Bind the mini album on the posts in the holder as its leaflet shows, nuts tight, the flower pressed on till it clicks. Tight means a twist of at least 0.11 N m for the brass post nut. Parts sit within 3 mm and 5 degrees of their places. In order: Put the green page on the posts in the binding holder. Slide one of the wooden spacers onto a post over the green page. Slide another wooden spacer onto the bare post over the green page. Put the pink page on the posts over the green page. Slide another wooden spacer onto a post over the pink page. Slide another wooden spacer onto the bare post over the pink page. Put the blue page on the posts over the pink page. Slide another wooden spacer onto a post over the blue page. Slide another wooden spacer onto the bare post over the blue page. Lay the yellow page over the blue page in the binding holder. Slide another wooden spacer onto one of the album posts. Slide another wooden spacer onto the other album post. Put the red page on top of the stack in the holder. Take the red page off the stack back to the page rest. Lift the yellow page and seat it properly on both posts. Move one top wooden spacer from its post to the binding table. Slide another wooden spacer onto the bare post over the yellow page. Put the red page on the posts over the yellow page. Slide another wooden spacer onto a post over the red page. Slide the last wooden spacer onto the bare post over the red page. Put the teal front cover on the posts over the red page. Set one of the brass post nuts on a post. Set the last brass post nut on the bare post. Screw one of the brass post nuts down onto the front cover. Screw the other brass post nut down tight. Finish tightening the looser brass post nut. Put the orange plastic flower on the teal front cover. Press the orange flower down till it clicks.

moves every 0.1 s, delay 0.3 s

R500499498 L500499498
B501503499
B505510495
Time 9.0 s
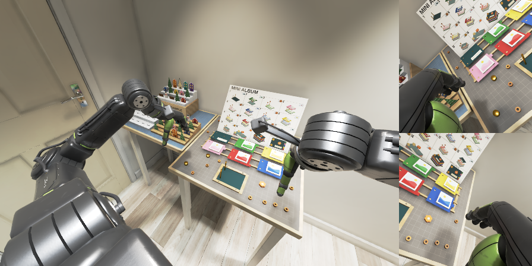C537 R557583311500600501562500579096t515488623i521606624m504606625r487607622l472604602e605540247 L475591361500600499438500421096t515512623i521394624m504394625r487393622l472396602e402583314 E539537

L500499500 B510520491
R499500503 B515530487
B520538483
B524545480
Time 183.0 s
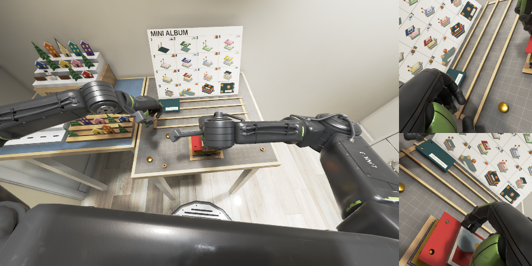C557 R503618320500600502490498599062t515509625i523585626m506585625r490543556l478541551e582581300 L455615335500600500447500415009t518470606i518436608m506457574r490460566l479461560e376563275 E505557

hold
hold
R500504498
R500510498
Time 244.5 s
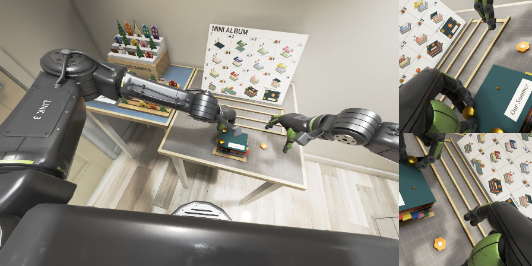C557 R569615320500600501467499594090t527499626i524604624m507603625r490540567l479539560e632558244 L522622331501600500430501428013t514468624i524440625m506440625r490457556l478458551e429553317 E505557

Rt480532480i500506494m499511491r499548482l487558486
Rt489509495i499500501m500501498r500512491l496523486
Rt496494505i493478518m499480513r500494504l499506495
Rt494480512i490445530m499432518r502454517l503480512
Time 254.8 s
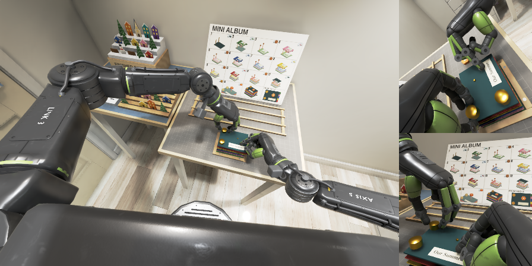C557 R539623318438565543523462590000t521544580i518541622m506544574r490540566l478539560e628580243 L523621332499600500400499509023t516472624i524433625m506434624r490458559l478459554e428557317 E505557

L499499498500471500500r500500502l501501502
L499499499500468499500r500500502l500500502
L499499500500461499500r500500502
L500499500500454500500l500500501e523512505
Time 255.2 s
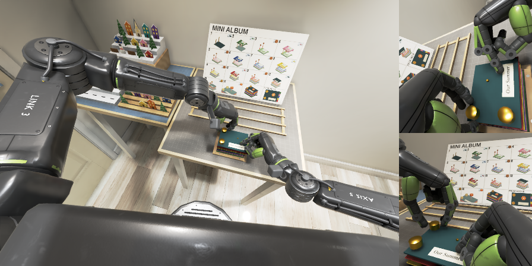C557 R539622318438565543523462590000t521544580i518541622m506544574r490540566l478539560e628579243 L522621331499600500407499464025t515473625i524433625m506433625r490461563l479460557e428547317 E505557

L500499499500449500500r500499501
L500499499500446500500r500499501e542510503
Ri498500500 L499500499500445500500
L499499499500445501500t500494500i500505500m500505500e548512497
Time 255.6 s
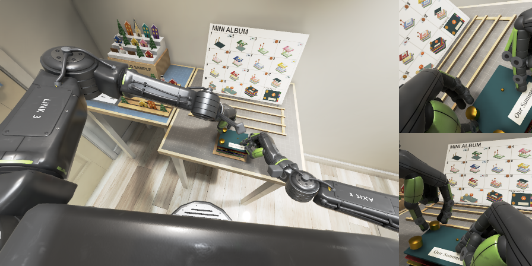C557 R539622318438565543523462590000t521544580i518541622m506544574r490540566l478539560e628579243 L522621331500600500434500425025t515473625i524433625m507433625r490460565l478461559e433552318 E505557

L499500498499445501500t500498499
Ri498501500 L499500498499453501500i500505500m500505500e539523491
L498500499500491501500t501494498i500500499m500500499
L498500500500532501500t501490498i499501499m499501498r500500498l500500498
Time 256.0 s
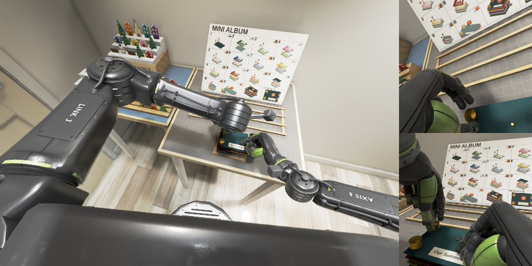C557 R539623318438565543523462590000t521544580i518541622m506544574r490540566l478539560e628580243 L522620332501600500519500402023t515473625i524434625m507434626r490460566l479461560e451557318 E505557

L497500500500551501500t501488497i499502499m499502498r500500497l501500497
L497499500500555500500t501487497m500503499r500500497
L498499502500555500500r500500497l501499497
L498499502500554500500t499489497i500503499r500500497e456489498
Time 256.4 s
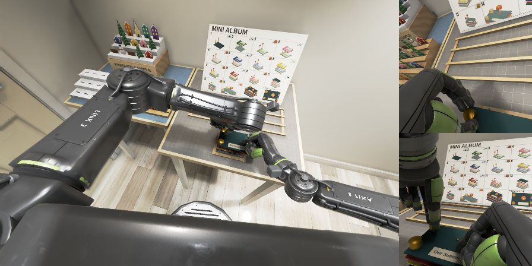C557 R538623318438565543523462590000t521544580i518542622m506544574r490540566l478539560e627580243 L522621331500600500543500410017t515470624i524438625m507438625r490460566l479461559e454562317 E505557

L498499502500552500500t498489497r500500497l500500498
Ri499499500 L498500503500549500500m500503499r500500497l500500498
L499499502500543499500l500500498
L499499502500535499500t497490497r500499497l500499498
